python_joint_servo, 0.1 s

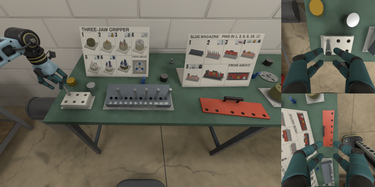R joints 139 68 -116 72 -81 110 7, 459 -502 347, 8 -1 -100, -99 10 -9, 26, tips 19 -21 131, 19 21 131, -19 21 131, -19 -21 131. L joints 94 60 -93 77 -88 90 -74, 533 397 141, 0 0 -100, -2 -100 0, 25, tips 19 21 131, 19 -20 131, -19 -20 131, -19 20 131. Torso joints 738. Base. Head 0 50. Camera 131 0 554, 64 0 -77, 0 -100 0
right.servo_j([2.429, 1.184, -2.016, 1.250, -1.409, 1.920, 0.128])
right.gripper.move(0.026)
right.move_thumb(0.019, -0.021, 0.131)
right.move_index(0.019, 0.021, 0.131)
right.move_middle(-0.019, 0.021, 0.131)
right.move_ring(-0.019, -0.021, 0.131)
left.servo_j([1.649, 1.051, -1.631, 1.351, -1.536, 1.579, -1.286])
left.gripper.move(0.025)
left.move_thumb(0.019, 0.021, 0.131)
left.move_index(0.019, -0.020, 0.131)
left.move_middle(-0.019, -0.020, 0.131)
left.move_ring(-0.019, 0.020, 0.131)
torso.move(0.738)
base.move(0.000, 0.000, 0.000)
head.move(0.000, 0.872)

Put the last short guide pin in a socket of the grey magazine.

right.move_thumb(0.019, -0.022, 0.131)
left.servo_j([1.647, 1.050, -1.631, 1.354, -1.536, 1.576, -1.283])
left.gripper.move(0.019)
left.move_thumb(0.019, 0.016, 0.131)
left.move_index(0.019, -0.016, 0.131)
left.move_middle(-0.019, -0.016, 0.131)
left.move_ring(-0.019, 0.015, 0.131)
